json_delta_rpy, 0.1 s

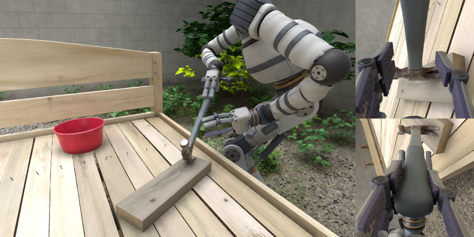R 197 141 226, -5 90 -44, -3 -44 -90, 32. L 166 285 155, 90 37 -23, -4 -45 -89, 54. Camera 14 1057 470, 31 -89 -33, -95 -32 -1

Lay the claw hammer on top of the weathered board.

{"right": {"grip": 0.18}, "left": {"position": {"x": 9.4, "y": 3.6, "z": -2.5}}}
